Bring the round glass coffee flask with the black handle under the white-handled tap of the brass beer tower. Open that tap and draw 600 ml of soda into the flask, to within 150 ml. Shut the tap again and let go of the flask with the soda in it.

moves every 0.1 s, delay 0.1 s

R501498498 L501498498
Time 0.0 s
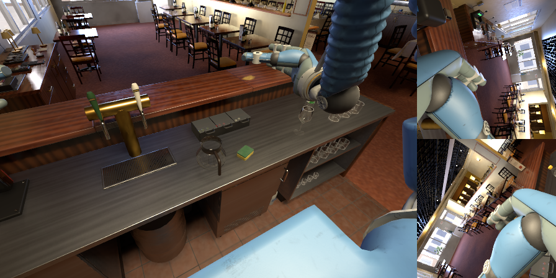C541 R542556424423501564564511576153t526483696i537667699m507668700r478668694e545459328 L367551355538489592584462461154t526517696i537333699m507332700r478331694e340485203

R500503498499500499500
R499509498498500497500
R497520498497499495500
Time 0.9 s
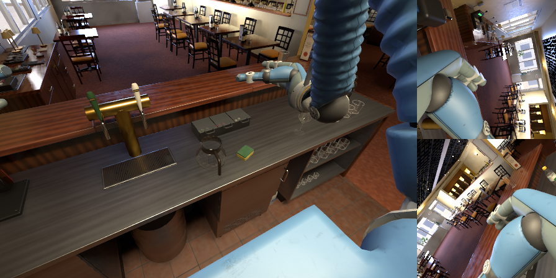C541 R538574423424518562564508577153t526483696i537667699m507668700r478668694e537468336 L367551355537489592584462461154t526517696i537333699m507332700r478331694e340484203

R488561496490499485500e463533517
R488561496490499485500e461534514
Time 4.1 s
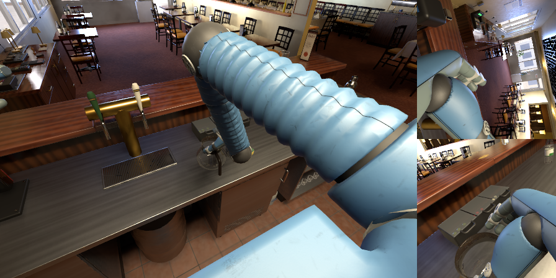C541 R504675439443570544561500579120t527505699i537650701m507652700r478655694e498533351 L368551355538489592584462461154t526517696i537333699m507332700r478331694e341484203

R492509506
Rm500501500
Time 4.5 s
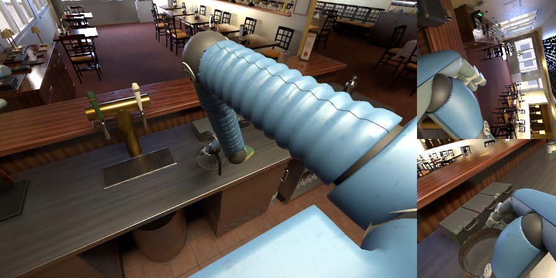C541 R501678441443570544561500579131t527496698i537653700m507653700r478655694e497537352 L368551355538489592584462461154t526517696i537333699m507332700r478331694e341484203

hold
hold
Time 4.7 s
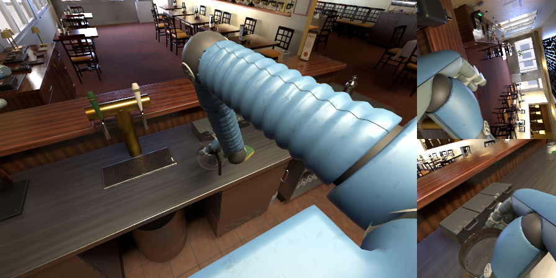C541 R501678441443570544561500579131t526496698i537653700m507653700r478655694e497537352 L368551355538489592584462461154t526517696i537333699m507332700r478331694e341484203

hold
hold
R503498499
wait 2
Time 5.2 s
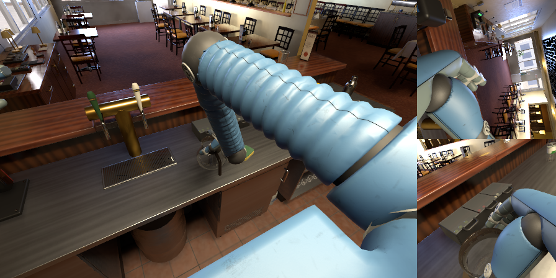C541 R501678441444570544561500579131t526496698i537653700m507653700r478655694e497537352 L368551355538489592584462461154t526517696i537333699m507332700r478331694e341484203

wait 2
Rt500508500i500491500m500492500r500492500
Rt500512500i500487500m500488500r500488500
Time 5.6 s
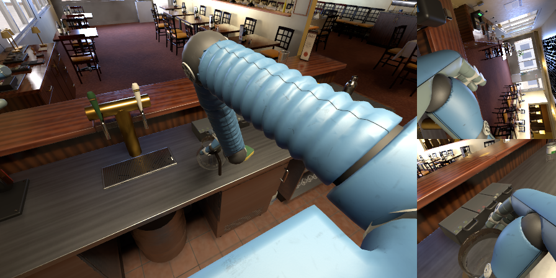C541 R502678441444570544561500579130t527497698i537653700m507653700r478654694e497537352 L368551355538489592584462461154t526517696i537333699m507332700r478331694e341484203

Rt500511500i500488500m500488500r500488500
Rt500511500i500487500m500488500r500488500
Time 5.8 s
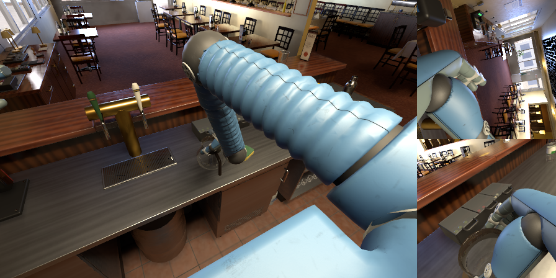C541 R502678441443570544561500579115t527504698i537645700m507646700r478647694e497537352 L368551355538489592584462461154t526517696i537333699m507332700r478331694e341484203

Rt500511500i500487500m500488500r500488500
Rt500498500i500488500m500488500r500488500
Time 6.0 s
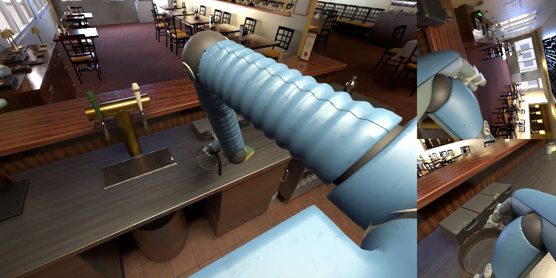C541 R502678441443570544561500579102t527509698i537637700m507639700r478640694e497537352 L368551355538489592584462461154t526517696i537333699m507332700r478331694e341484203

Rt500504500i500499500m500499500r500499500
Rt500521500i500495500m500500499r500499500
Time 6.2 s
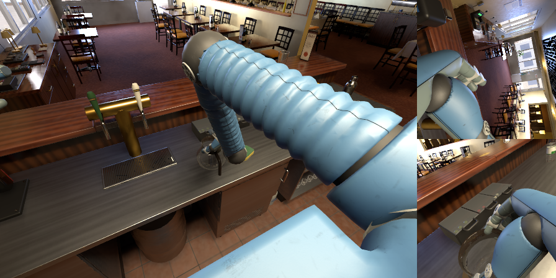C541 R502678441444570544561500579097t527508698i537631700m507633700r478633694e497537352 L368551355538489592584462461154t526517696i537333699m507332700r478331694e341484203

Rt501535498i500490499m500498499r500498500
Rt501535497i500485499m500492499r500496500
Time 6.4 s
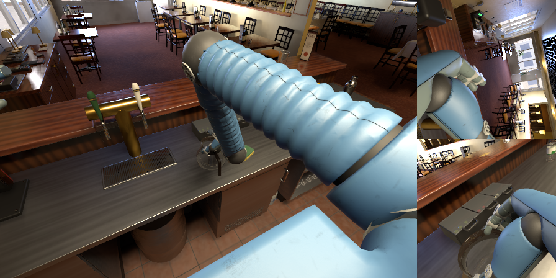C541 R502678441444570544561500579097t527510698i537632700m507635700r478635694e497537352 L368551355538489592584462461154t526517696i537333699m507332700r478331694e341484203

Rt501534497i500481499m500489499
R502499500i500480498
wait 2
R502491499 L504499503500501503500t500492502i500508501m500508500r500508500
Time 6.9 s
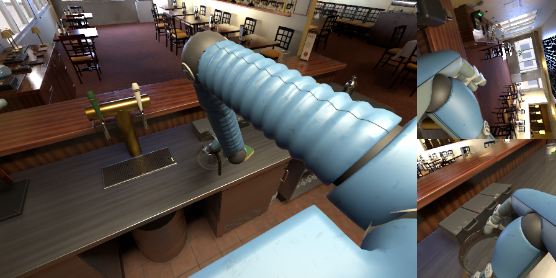C541 R502678441444570544561499579094t527513698i537632700m507635700r478635694e497537352 L368551355538489592584462461154t526517696i537333699m507332700r478331694e341484203

R500483499 L505499507499503505500t500489502i500512501m500512500r500512500
R492474500500498501500 L508500513499505509500t500489501i500513500m500512500r500512500
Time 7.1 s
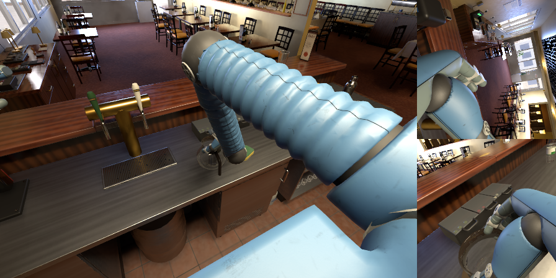C541 R502677441444570544561500579094t527513698i537632700m507635700r478635694e497536352 L368552355538490592584463461148t527512698i537339700m507337700r478337694e341484203

R481471501500496501500 L510501518498506513500t500489500i500511500m500512500r500512500
R466476500500494500500 L513502522498508516500t500490499i500512500m500512500r500512500
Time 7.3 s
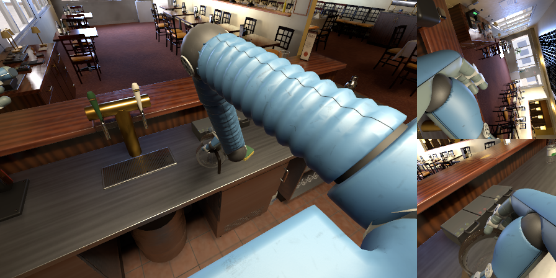C541 R499672441443570543560500580094t527513698i537632700m507635700r478635694e497531350 L369552358543493590585469458129t527503698i537350700m507347700r478347694e341484206

R453486500500492500500e498488496 L514503527497509519500t500490500i500513500m500512500r500512500
R445493500500491500500e498497498 L515503530497510521500t500489500i500512500m500512500r500512500
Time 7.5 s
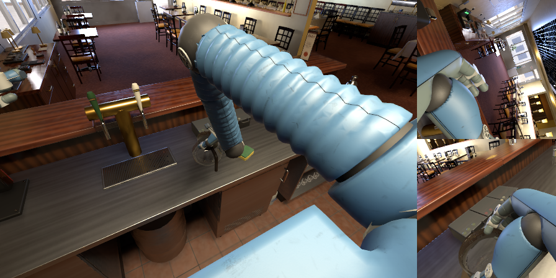C541 R494670441442570542558500582094t527513698i537632700m507635700r478635694e496529350 L371553361546497589585475454117t527497698i537356700m507354699r478353694e342483208

R442496501500491501500 L516503531497510522500t500488500i500512500m500512500r500512500
R442497501500491501500e499502500 L517503532497510522500t500490500i500512500m500512500r500512500
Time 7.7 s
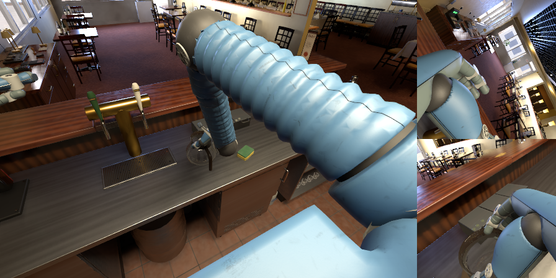C541 R485669441440570539554499584094t527513698i537632700m507635700r478635694e496527349 L374554367552504586585484450102t527491698i537364700m507362700r478361694e344482212

R442498500500490501500e503503503 L518503531496510522500t500490500i500510500m500512500r500512500
R442497500500490501500e501506502 L518502531496509522500t500490500i500505500m500505500r500505500
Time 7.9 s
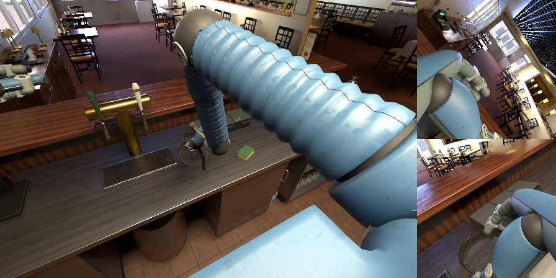C541 R473670441438570535549500587094t527513698i537632700m507635700r478634694e495527348 L377556373557514581582496443084t527483698i537374700m507371700r478371694e348480219

R442497500500490501500 L518502531496509522500t500492500i500503500m500505500r500504500
R442497499500490501500 L519502532497509522500i500505500
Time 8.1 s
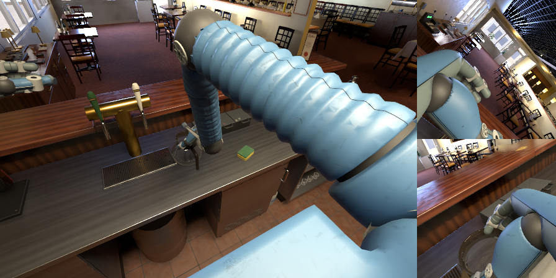C541 R465669441436570532545500589094t527513698i537632700m507635700r478634694e495527348 L379557377559521578580502440077t527478698i537375700m507374700r478373694e349479222

R442497499500491501500e501511503 L518502532497510522500t500499500i500501500m500502500
R441497500500491501500e503513505 L519502532497510522500t500495500i500503500m500502500
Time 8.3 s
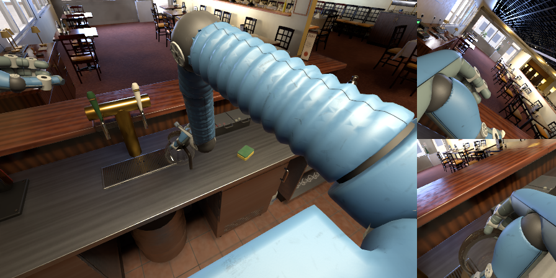C541 R455669441434570529540500592094t527513698i537632700m507635700r478634694e494528347 L382558382560529574575510435072t527475698i537378700m507376700r478375694e352477226

R443497501500491501500 L518502532497509522500t500499500i500498500m499500500
R445496500500491501500 L519502532497509522500m500499500
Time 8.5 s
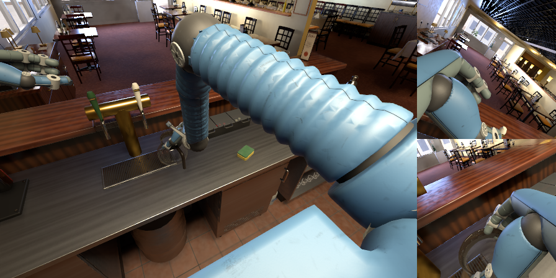C541 R443669441432569524534500594094t527513698i537632700m507635700r478634694e494529347 L385559388561540568567520429069t527473698i537378700m507377700r478375694e357475233

R449496500500491501500 L520502532498509522500m500499500
R453496499500492500500 L521501532498509522500
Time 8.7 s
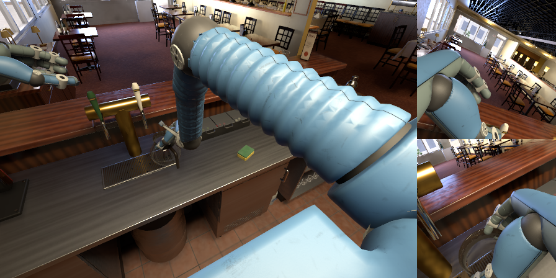C541 R436669441431569522530501595094t527513698i537632700m507635700r478634694e494530347 L387560392560547565562525425072t527474698i537377700m507376700r478375694e359475236

R460498500500494500500 L520502532498509522500e524504539
R467502499501495500500 L520502533498509522500e523506539
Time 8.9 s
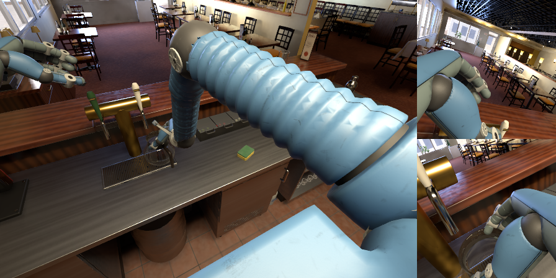C541 R428669440430569518526501597094t527513698i537632700m507635700r478634694e493531346 L390561397558555561554530421072t527474698i537376700m507376700r478375694e362475240

R476507499501496501500 L521502533498510522500
R485510499 L522502533498510522500
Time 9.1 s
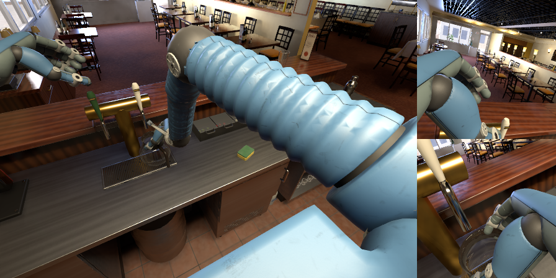C541 R422670440430570516523501597094t527513698i537632700m507635700r478634694e491533346 L393563402554562556545535418072t527474698i537376700m507376700r478375694e365475245

R494512499 L522503532498509522500
R499508499 L523503531498509522500
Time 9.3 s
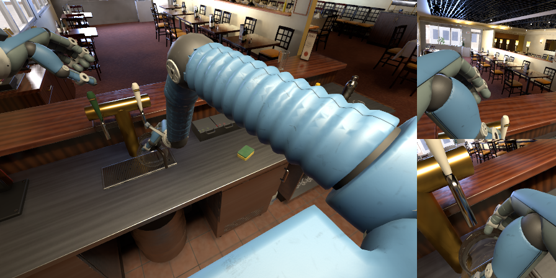C541 R419673440429569515521500598094t527513698i537632700m507635700r478634694e491538346 L397564409548572550532539414072t527474698i537376700m507376700r478375694e368477251

Rt500534496m500489498 L524504530498509521500e487542529
L521503528499508519500e469560525
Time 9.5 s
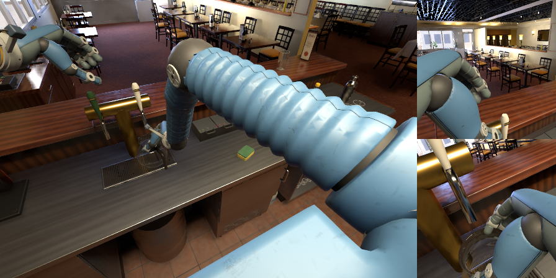C541 R419674440429569516522500598094t527513698i537632700m507635700r478634694e491539345 L399566412544577547524540412072t527474698i537376700m507376700r478375694e369478253

L513501525501507517500e464569522
L507499522502506515500e472566523
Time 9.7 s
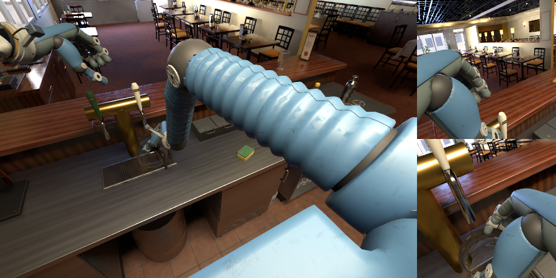C541 R419674440429569516522500598094t527513698i537632700m507635700r478634694e490539345 L403567417537583542515540409072t527474698i537376700m507376700r478375694e364485256

L509499523501507515500
R501499498 L514502526500508517500
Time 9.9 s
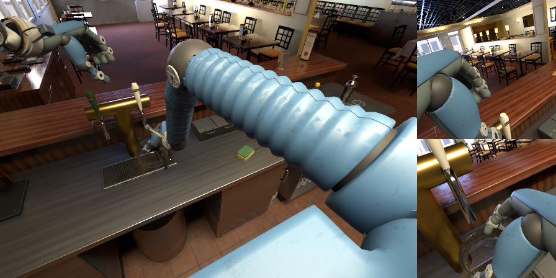C541 R419674440429569516522500598094t527513698i537632700m507635700r478634694e490539345 L404567422529587540506540409072t527474698i537376700m507376700r478375694e359497260

L520507531500510518500
L524515535500510519500
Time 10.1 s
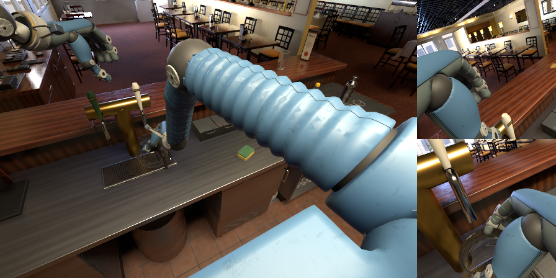C541 R419674440430569516522500598094t527513698i537632700m507635700r478634694e491539345 L405568426524589538499540408072t527474698i537376700m507376700r478375694e359501263

L523524536500509517500
L521532536500507514500
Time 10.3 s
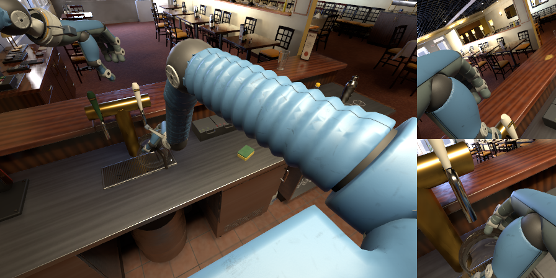C541 R419674440430569516522500598094t527513698i537632700m507635700r478634694e490539345 L408571431517592535489537408072t527474698i537376700m507376700r478375694e362506270

R501499499 L517535532501504510500
L513536526502502506500
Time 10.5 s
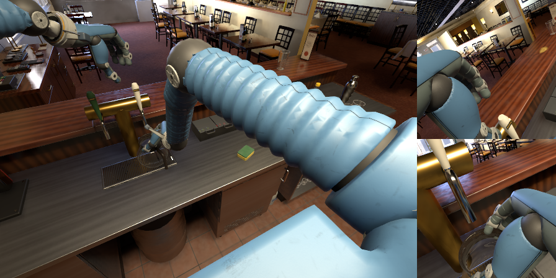C541 R419674440429569516522500598094t527513698i537632700m507635700r478634694e490539345 L410576437511594533482535408072t527474698i537376700m507376700r478375694e368512277

L509533520e523542528
L506528515
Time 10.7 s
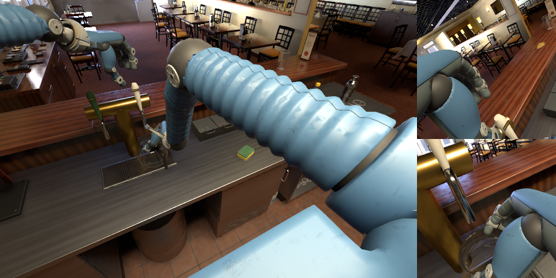C541 R419674440429569516522500598094t527513698i537632700m507635700r478634694e490539345 L412582442509594533480534408072t527474698i537376700m507376700r478375694e373517282

L504519509
L503510504502500500500
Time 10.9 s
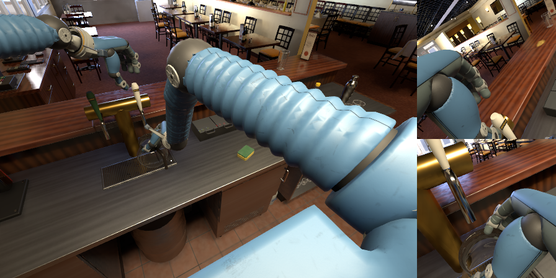C541 R419674440429569516522500598094t527513698i537632700m507635700r478634694e490539345 L413588445508594534480535408072t527474698i537376700m507376700r478375694e376523286

hold
hold
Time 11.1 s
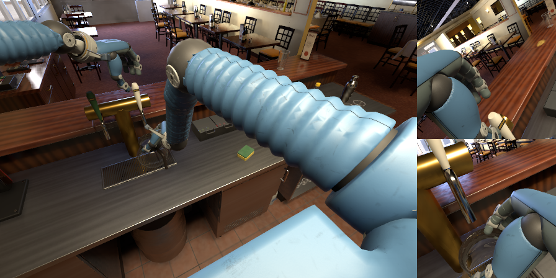C541 R419674440429569516522500598094t527513698i537632700m507635700r478634694e490539345 L413589446508594534479535409072t527474698i537376700m507376700r478375694e376524286

hold
hold
